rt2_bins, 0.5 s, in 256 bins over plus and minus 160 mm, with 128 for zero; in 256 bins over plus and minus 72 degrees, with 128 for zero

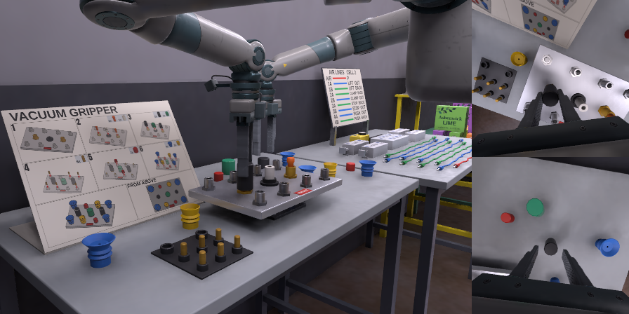R 674 -205 89, 0 0 -100, 0 -100 0, 62. L 468 126 118, 0 0 -100, 51 -86 0, 38. Base. Camera -118 797 340, 66 -72 -21, -74 -68 0

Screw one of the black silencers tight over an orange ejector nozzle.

0 128 128 128 128 128 128 132 128 128 128 128 128 39 199 128 128 128
